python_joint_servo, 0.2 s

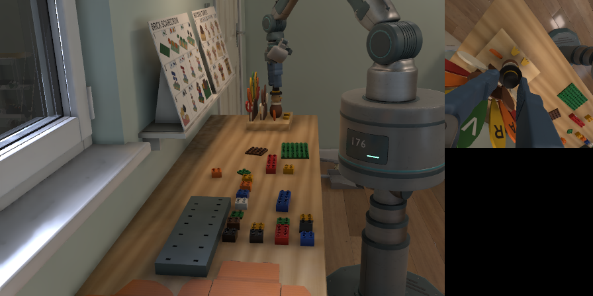R joints 101 43 91 2 52 -78, -71 -572 177, 5 10 -99, 40 91 11, 38. Torso joints 193. Base. Camera 1433 776 569, -63 -71 -31, -74 67 -4
arm.servo_j([1.758, 0.755, 1.583, 0.035, 0.910, -1.363])
arm.gripper.move(0.038)
torso.move(0.193)
base.move(0.000, 0.000, 0.000)

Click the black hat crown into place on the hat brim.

arm.servo_j([1.764, 0.722, 1.579, 0.033, 0.949, -1.368])
